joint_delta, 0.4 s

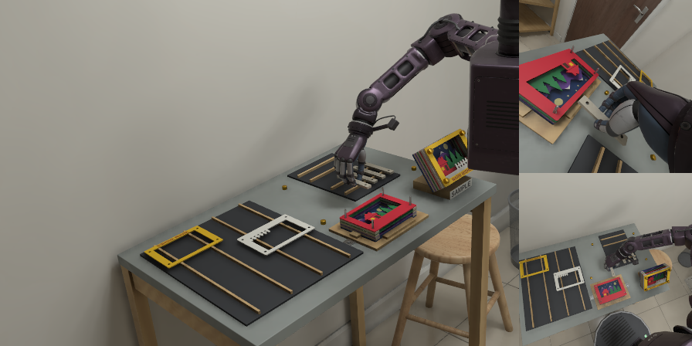R joints 93 51 -124 100 122 -30 -51, 452 -140 73, -5 1 -100, 25 97 0, 12, tips 13 27 104, 18 52 105, 3 51 105, -11 49 102, -23 48 92. Torso joints 683. Base. Camera -202 1264 834, 51 -75 -42, -85 -51 -11

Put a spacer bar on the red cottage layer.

R510416499631216562860488t500510497i500493498m500498499r500498499l500500500 B500500500
